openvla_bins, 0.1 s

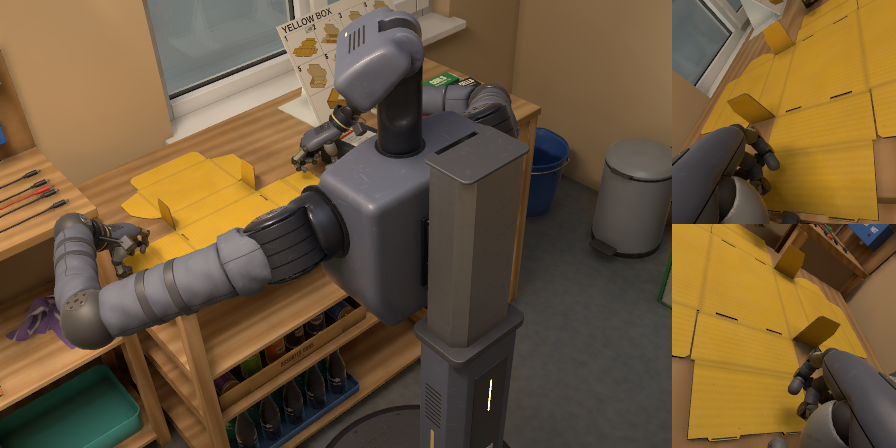R -50 -129 1856, -4 80 60, -99 7 -16, 28, tips 16 17 107, 16 76 107, 6 44 75, -10 40 66, -22 39 60. L -437 86 1619, 10 72 69, -34 67 -66, 28, tips 16 -17 106, 16 -77 108, 6 -44 74, -10 -40 66, -22 -39 60. Base. Camera 1064, -6 -79 -62

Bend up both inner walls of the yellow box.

128 133 131 128 128 128 74 128 128 128 128 128 128 128 128 128 128 128 128 128 128 128 128 133 132 128 128 128 74 128 128 128 128 128 128 128 128 128 128 128 128 128 128 128 128 128 128
